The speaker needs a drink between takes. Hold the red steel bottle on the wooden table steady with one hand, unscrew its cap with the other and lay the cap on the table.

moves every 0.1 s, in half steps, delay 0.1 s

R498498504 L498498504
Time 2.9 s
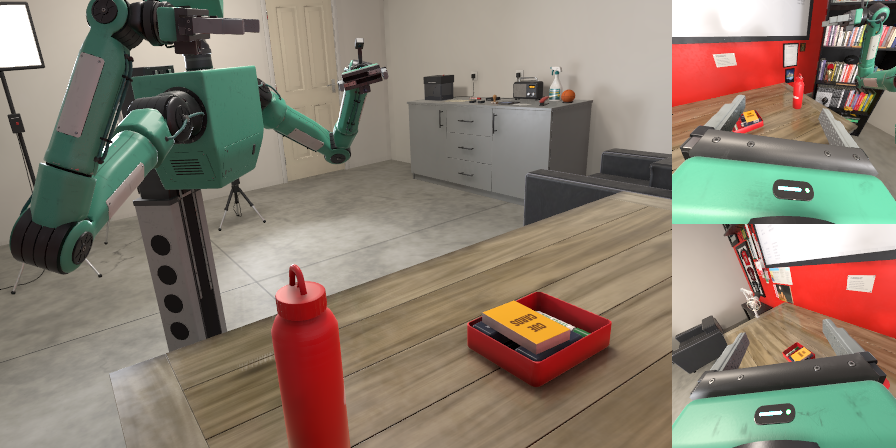C520 R466490459599513495494506400110e375564438 L516520588498506400402518503110e493584702

R496510494500502500500
R495528479499506502500
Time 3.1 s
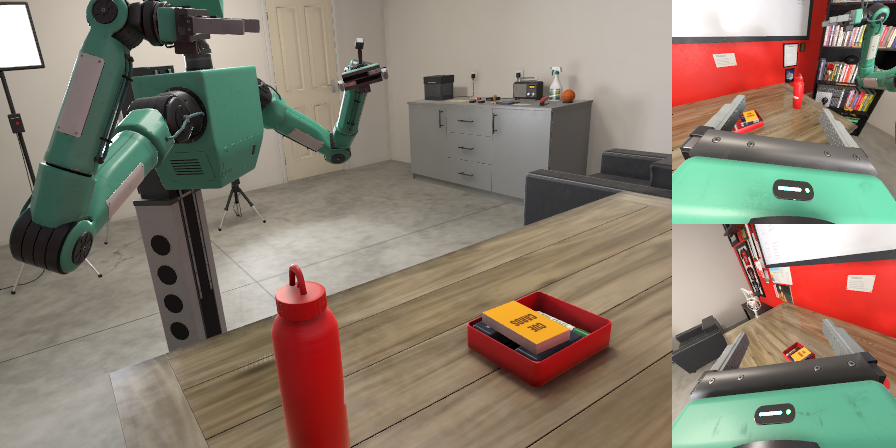C520 R466490459599513495494506400110e375564438 L516520588498507400402518503110e493584702

R493554461501510503500 L497500501
R491578448500514504500
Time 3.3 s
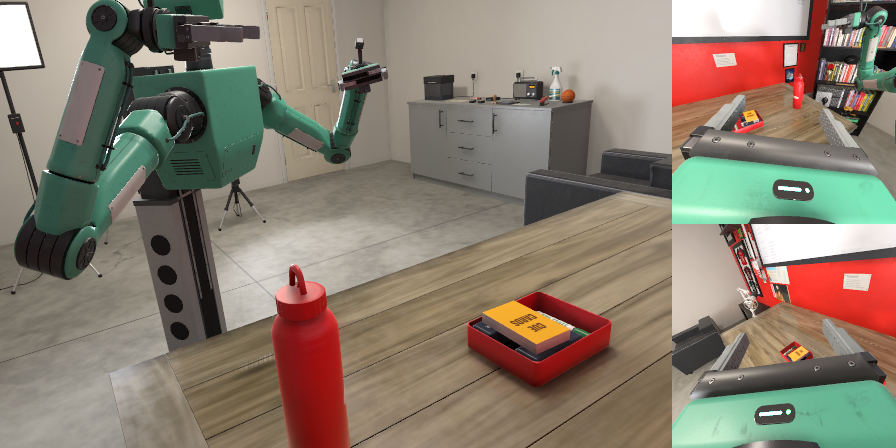C520 R466494456599514492492506401110e375567439 L516520588498507400402518503110e493584702

R488596444500516504500
R486602448499518506500
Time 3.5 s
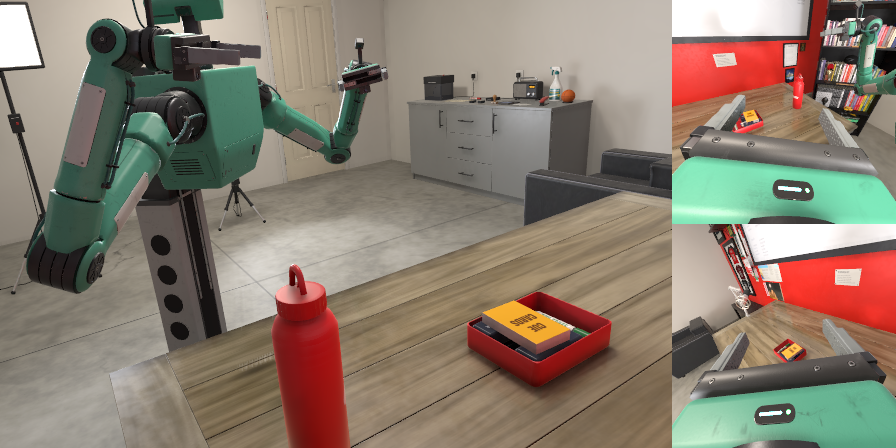C520 R465503449598515487486506401110e374576443 L516520588498507400402518503110e493584702

R486602452501518507500e475586570
R485602454502518505500e470578577
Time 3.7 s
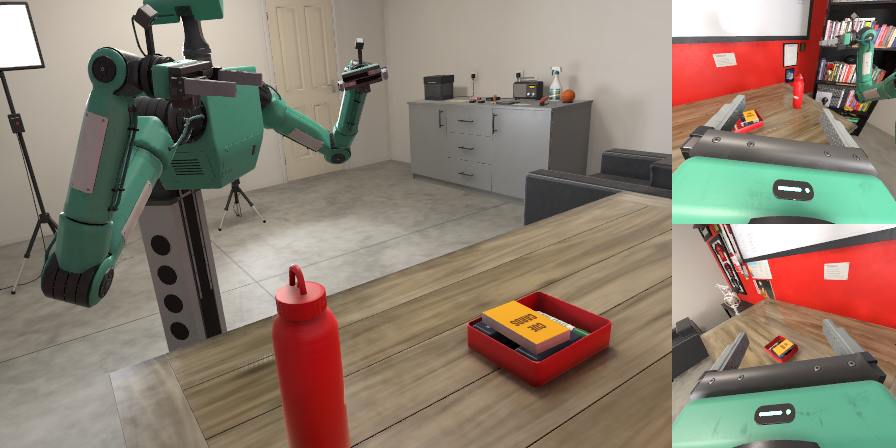C520 R464514444597517481480505402110e373587451 L516520588498507400402518503110e493584702

R486604457502516505500
R485606459500516504500
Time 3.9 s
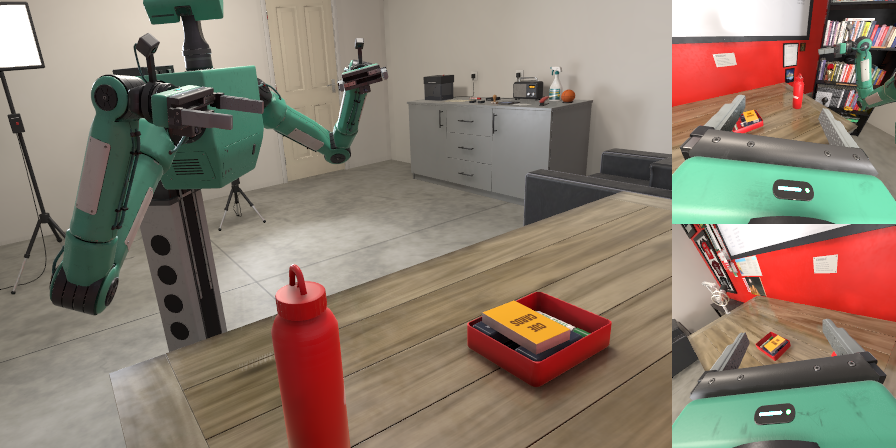C520 R462525439595519475474506404110e370595459 L516520588498507400402518503110e493584702

R486608461499518506500 L499498502
R487608464501518507500
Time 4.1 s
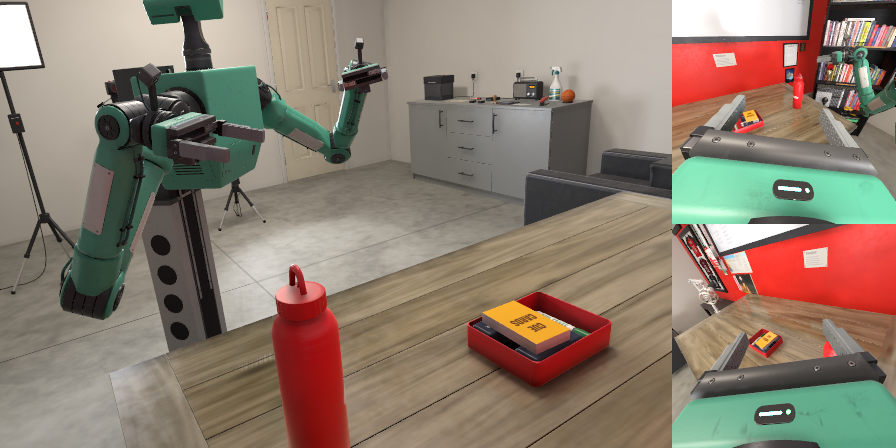C520 R461536434593521470468505405110e367603468 L516520588498507400402518503110e493584702

R487606464502518505500
R489608465500518504500
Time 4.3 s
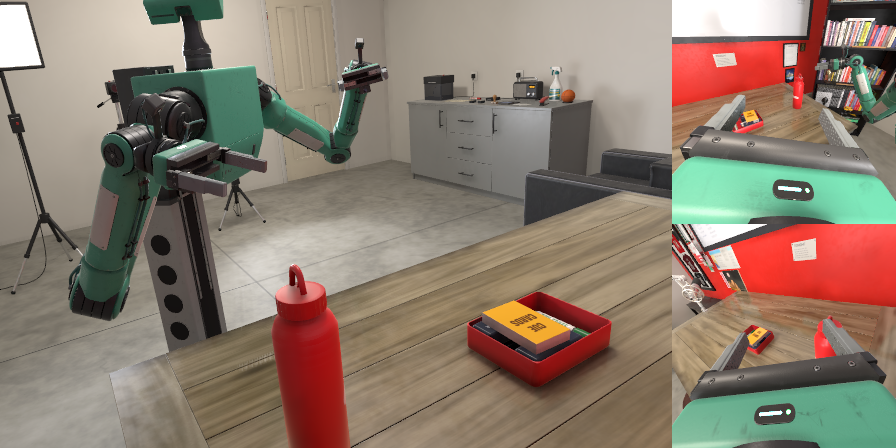C520 R460548431590523464462504408110e365609477 L516520588498507400402518503110e493584702

R489608465500518504500
R491608466500516504500
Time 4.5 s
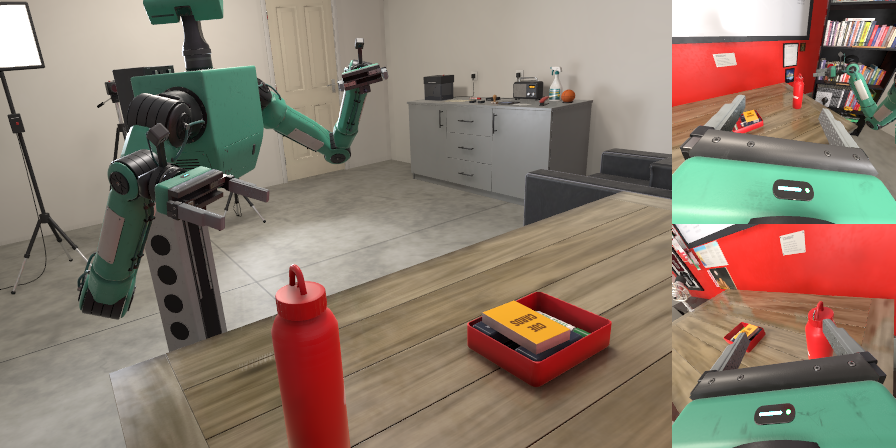C520 R459559427588524458456504410110e363614487 L516520588498507400402518503110e493584702

R492608467500516504500
R496608464500518504500
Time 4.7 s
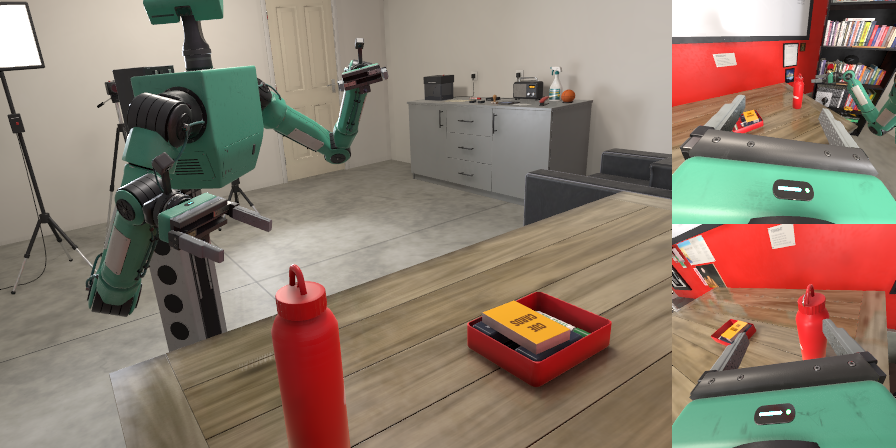C520 R458571423585525453451503413110e363617496 L516520588498507400402518503110e493584702

R500606462500518504500
R505606460500518504500
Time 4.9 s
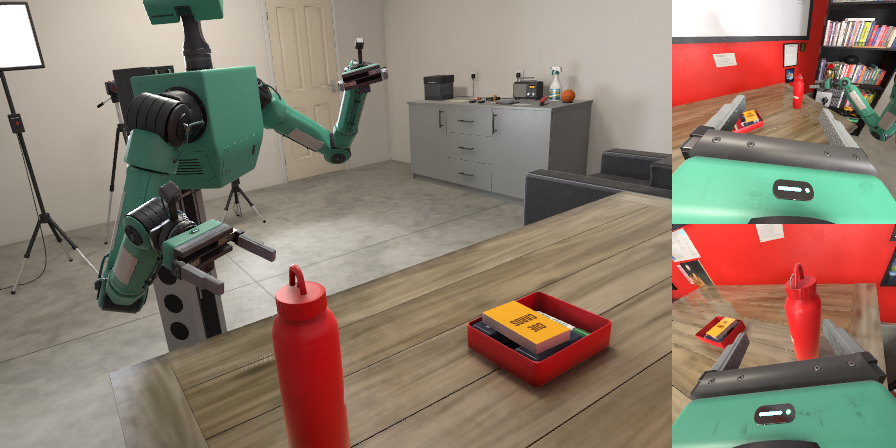C520 R458582419581527448445502416110e364620503 L516520588498507400402518503110e493584702

R511594461500516504500
R517576462500514504500
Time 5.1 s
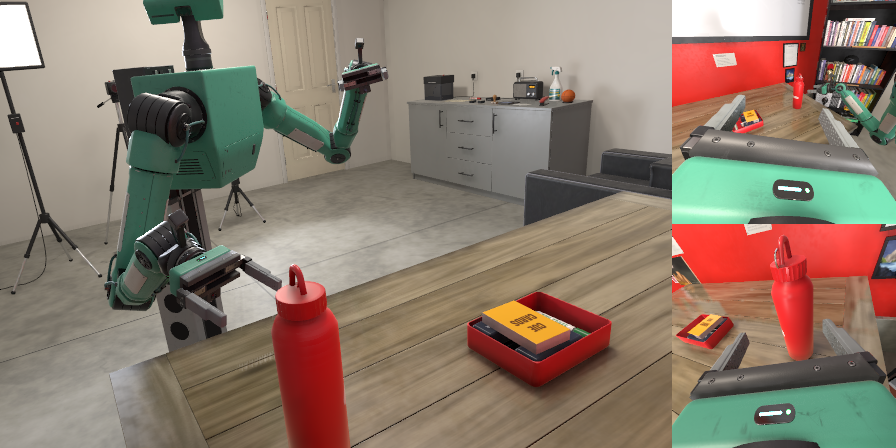C520 R459593415577528443440501420110e366622509 L516520588498507400402518503110e493584702

R520552465501510503500
R521532472501508503500
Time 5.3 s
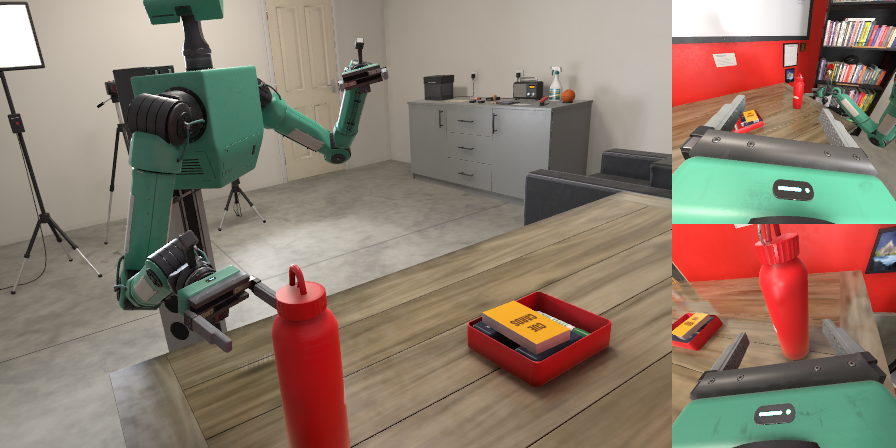C520 R461600411574529439437500423110e370624512 L516520588498507400402518503110e493584702

R514514482
R505504494
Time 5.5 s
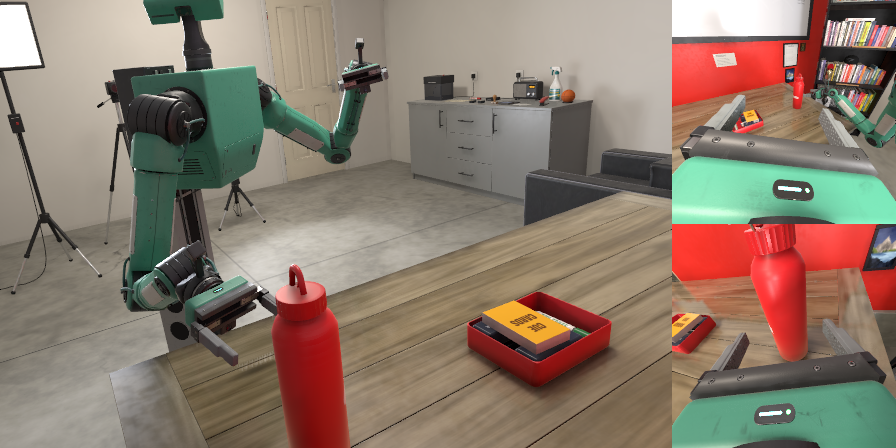C520 R463603408572529438435500424110e374625511 L516520588498507400402518503110e493584702

hold
hold
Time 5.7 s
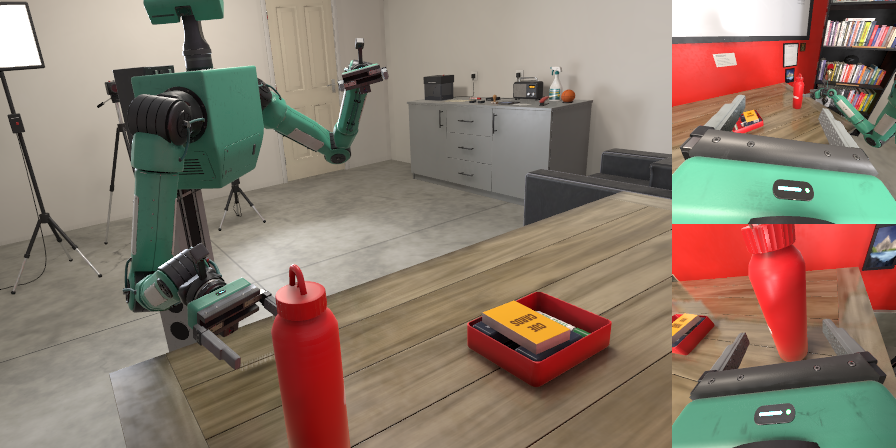C520 R464604407572530438435500424110e376625511 L516520588498507400402518503110e493584702

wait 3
R497496501
hold
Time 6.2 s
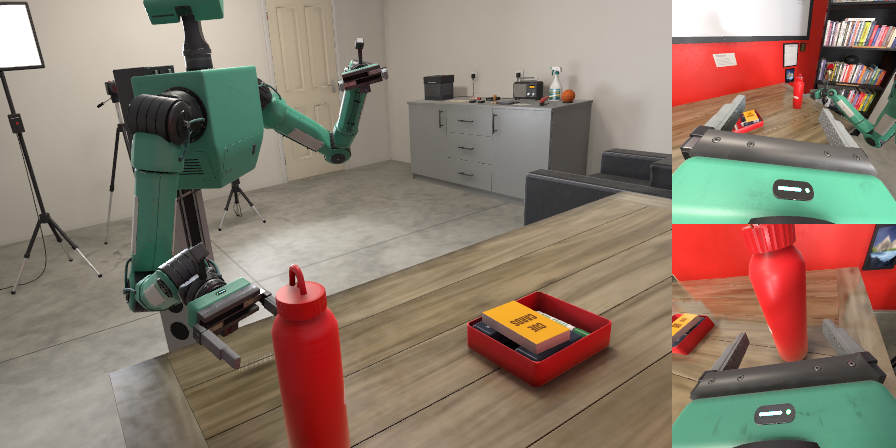C520 R464604407572530438435500424110e376625511 L516520588498507400402518503110e493584702

hold
R499500497
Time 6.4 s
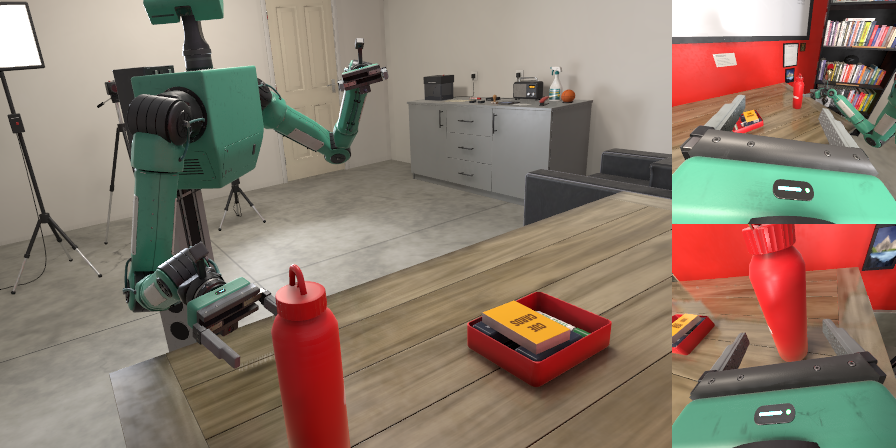C520 R464603407572530438435500424110e376625511 L516520588498507400402518503110e493584702

R510504489
R525508477
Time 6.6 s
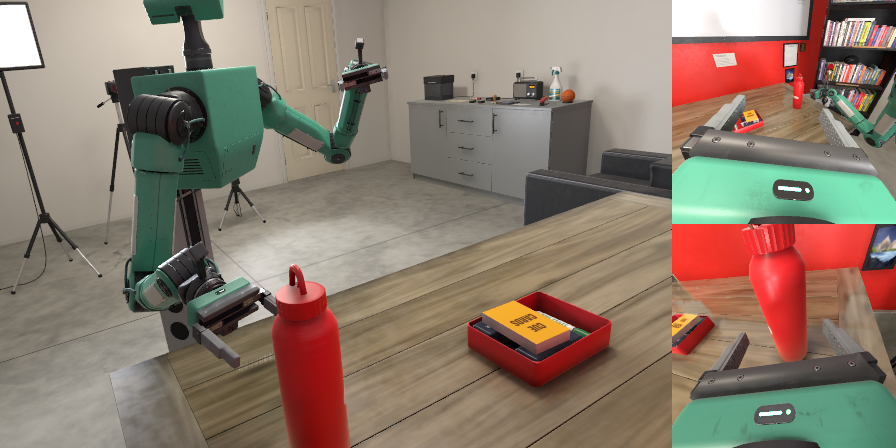C520 R464603407572530438435500424110e376625511 L516520588498507400402518503110e493584702

R542516461
R552520450500502500500
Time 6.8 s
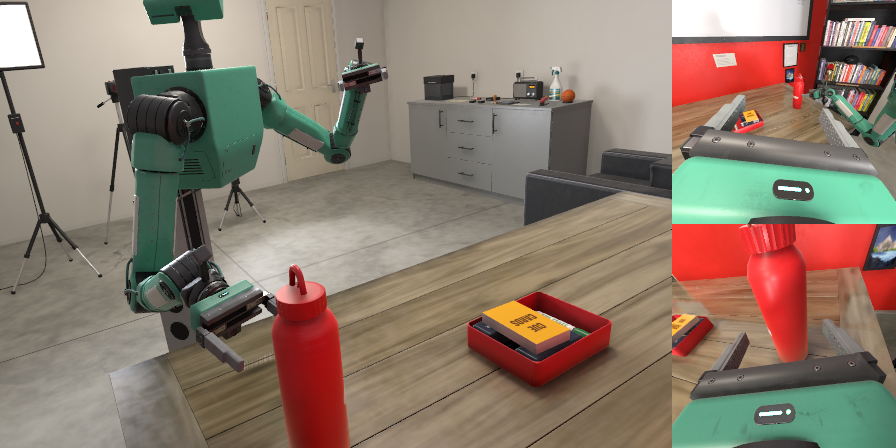C520 R466604405572530438435500424110e378625509 L516520588498507400402518503110e493584702

R554522451
R549518458
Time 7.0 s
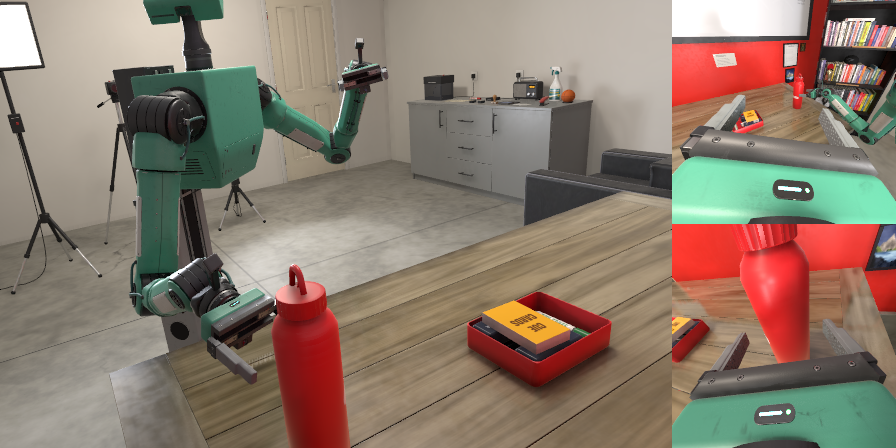C520 R472607400572530437434500425110e383625505 L516520588498507400402518503110e493584702

R538514466
R530510473
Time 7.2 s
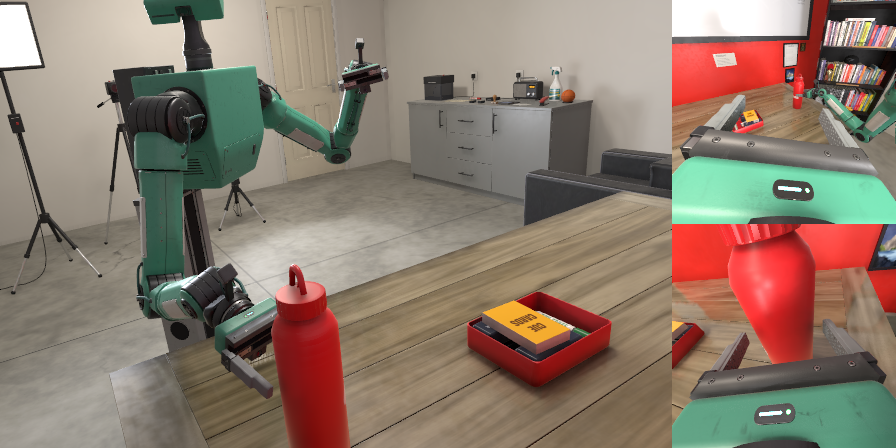C520 R477609395572530437434500425110e388625501 L517520588498507400402517503110e493584702

R522506480
R516504486
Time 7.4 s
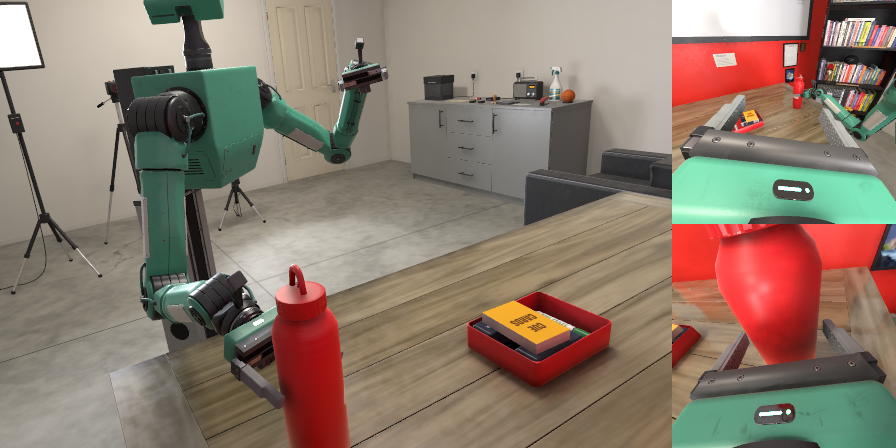C520 R481611392572530437434500425110e391624498 L516520588498507400402518503110e493584702

hold
R501500498
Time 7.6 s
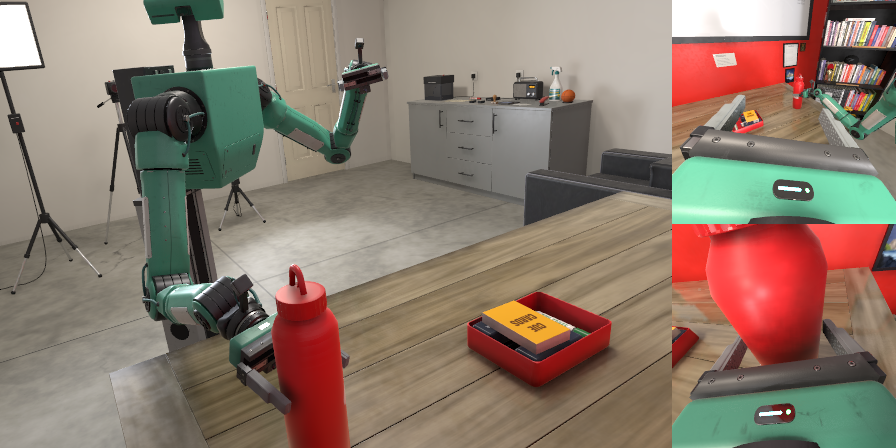C520 R483611390572530437434500425110e393624497 L516520588498507400402518503110e493584702

hold
R497498501500500500460
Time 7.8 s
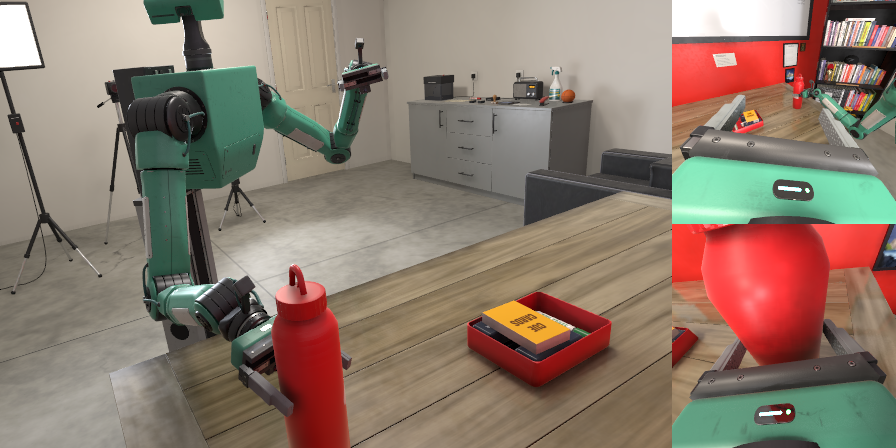C520 R483612390572530437434500425110e393624497 L516520588498507400402518503110e493584702

R499496502500500500460
R499498502500500500460
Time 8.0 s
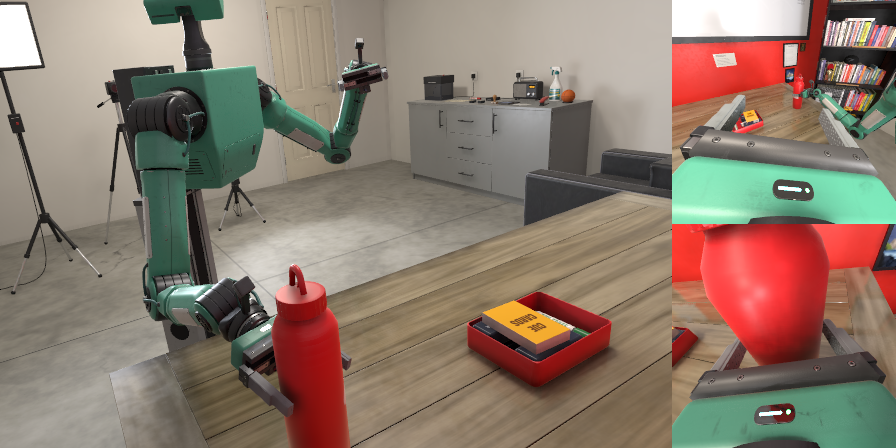C520 R483612390572530437434500425100e393624497 L516520588498507400402518503110e493584702

R499498502500500500490
R499492502498500499490
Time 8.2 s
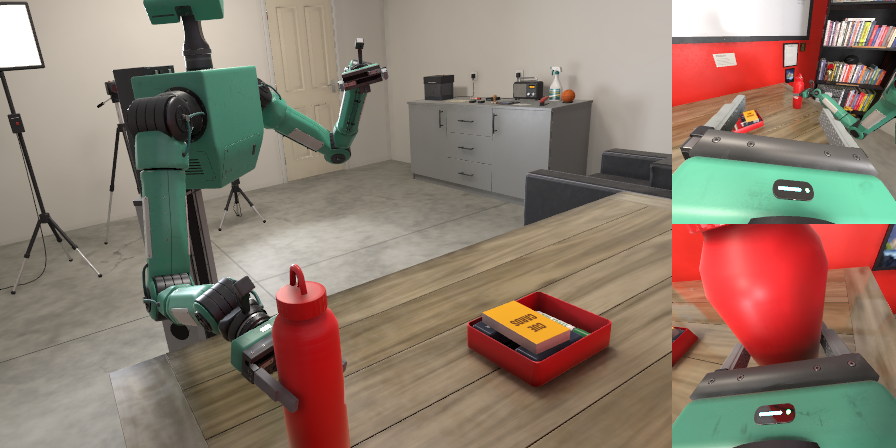C520 R483612390572530437434500425089e393624497 L516520588498507400402518503110e493584702

R499482502500500500490
R499470502
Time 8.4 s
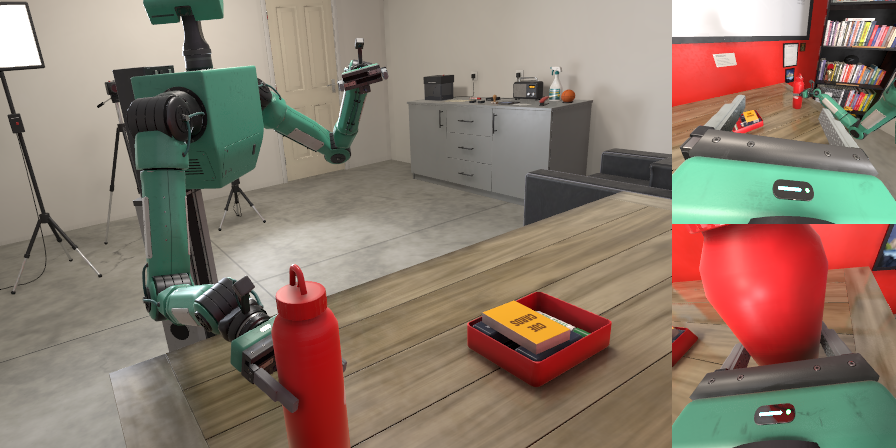C520 R483612390572530437434500425089e393624497 L516520588498507400402518503110e493584702

R497458501
R496460503497500496500
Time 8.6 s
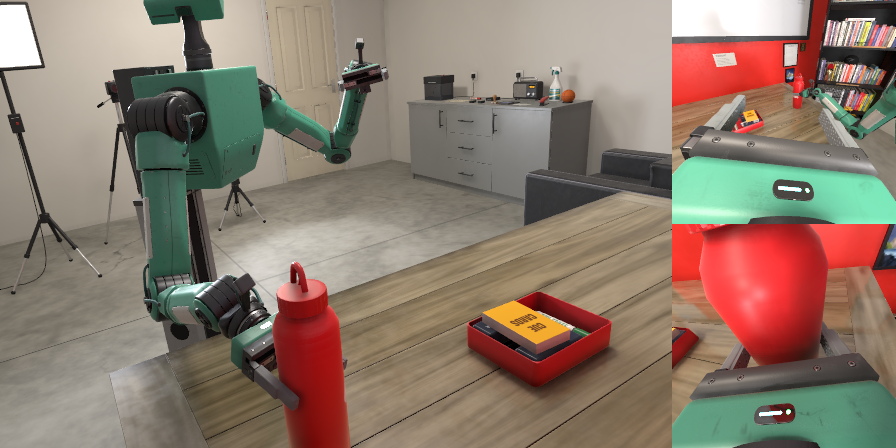C520 R483610390571531437434500425089e394623496 L517520588498507400402517503110e493584702

hold
hold
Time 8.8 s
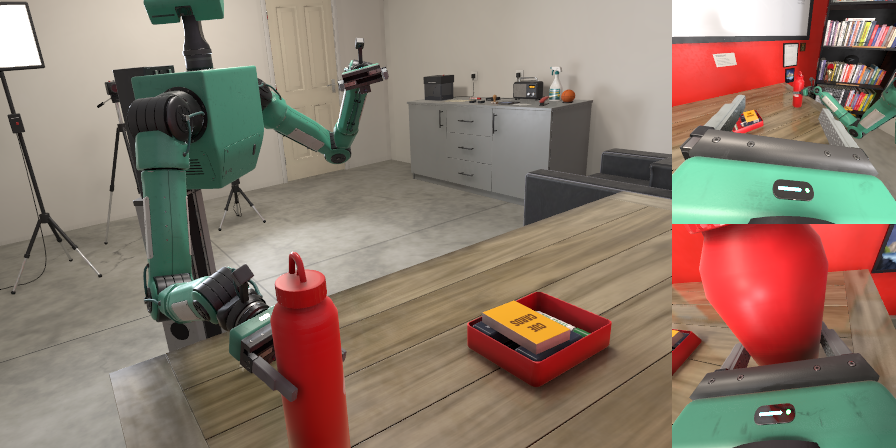C520 R483606390572530437434500425089e394623495 L516520588498507400402518503110e493584702

R497494501
hold
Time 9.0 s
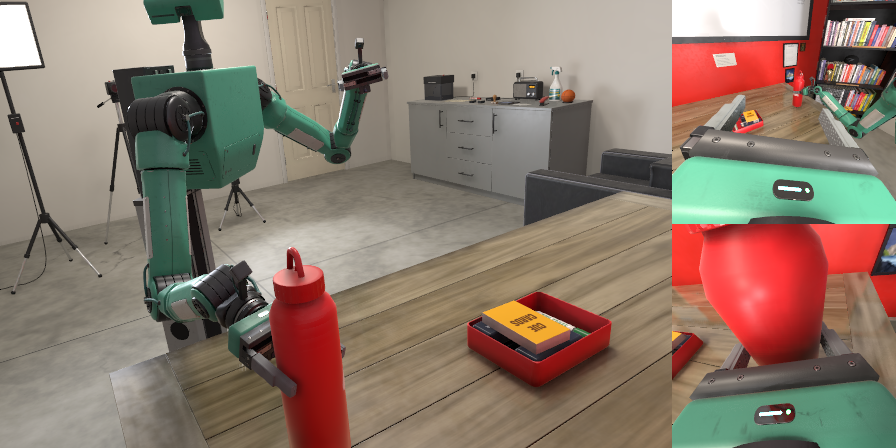C520 R483606390572530437434500425089e394623495 L516520588498507400402518503110e493584702

hold
R498492504
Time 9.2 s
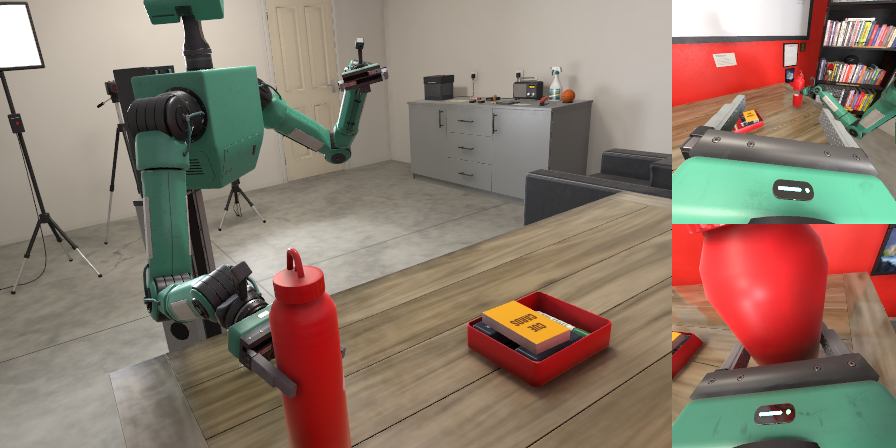C520 R483606390572530437434500425089e394623495 L516520588498507400402518503110e493584702

R497490505
hold
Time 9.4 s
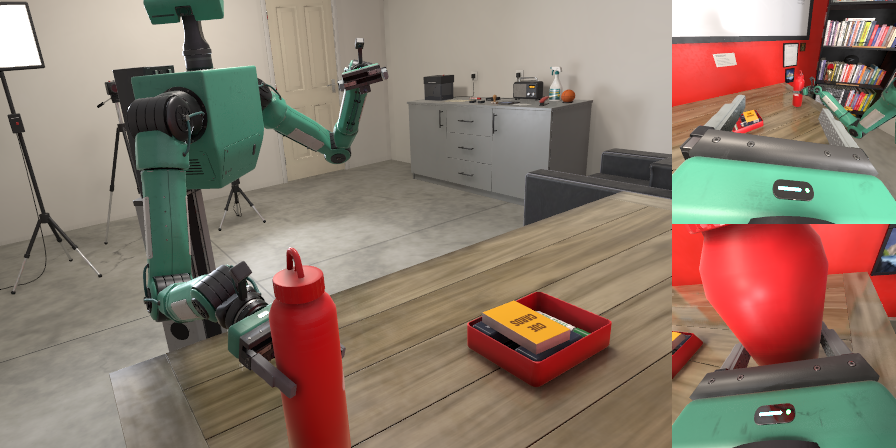C520 R483605390572530437434500425089e394623495 L516520588498507400402518503110e493584702

hold
hold
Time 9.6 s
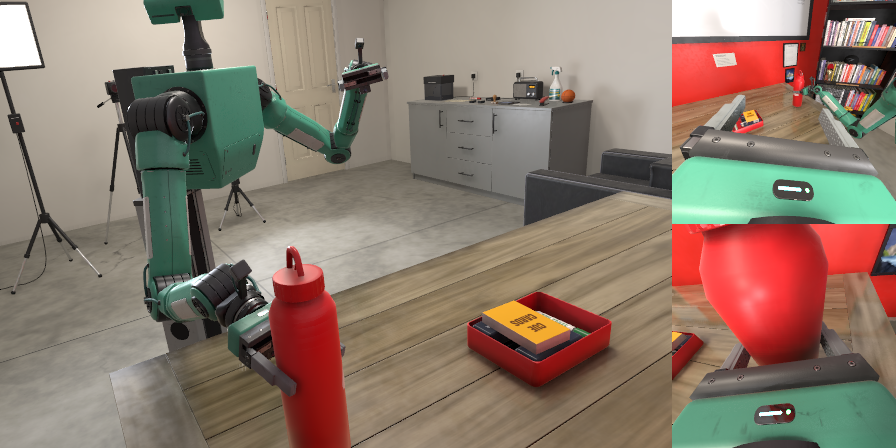C520 R483605390572530437434500425089e394623495 L516520588498507400402518503110e493584702

R501494512500498500500 L495502484499502484500
R505492525500496500500 L495506461499502468500
